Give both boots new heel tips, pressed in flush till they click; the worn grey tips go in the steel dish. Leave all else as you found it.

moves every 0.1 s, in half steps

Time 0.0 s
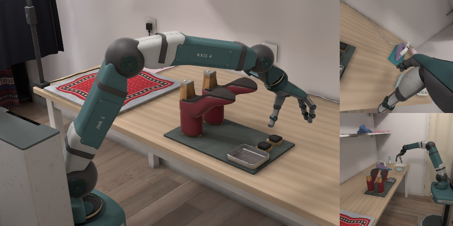C525 R582652553500600499596500528096t515488623i521606624m504606625e470588518

Rt500501500i500499500m500499500
R498484487502502496500t500512501i500488501m500488500
R496460466503506490500t500511501i500487501
R491438445505510482500t500514501i500487501m500488500
R489428432505512477500t500513500i500488500m500488500
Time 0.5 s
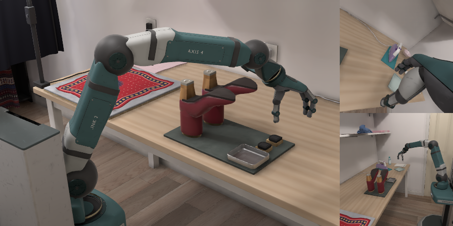C525 R581642545510600502597490523075t515502625i521591626m504593625e464585515

R481438418506514474500t500512500i500489500m500488500
R474460408505516472500t500504500i500499500m500499500
R465484402505518469500t501516498i500491499m500495499
R458502402504518468500t500505500i500496500m500498500
R448506405501518467500t501516498i500488499m500492499
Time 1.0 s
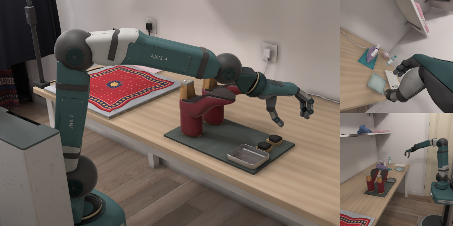C525 R573636522537593503592463507048t516518624i521579625m504583625e443579509

R443500408501518467500t499495500i500502500m500498500
R441496417501518470500
R445492429499516474500t499491501
R461494452497510482500
R482498478
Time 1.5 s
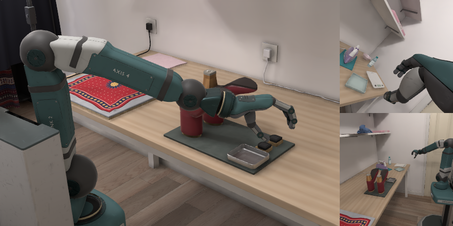C525 R561634505558582497581442496053t515513624i521581625m504582625e424579508

hold
R502500496
hold
hold
hold
B501500505
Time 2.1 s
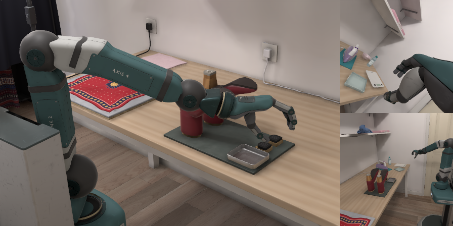C525 R561634504557582496582443496054t515512624i521581625m504582625e424579508

B504500513
B507500523
R501500502 B509500532
R500500503 B511500540
B514501548
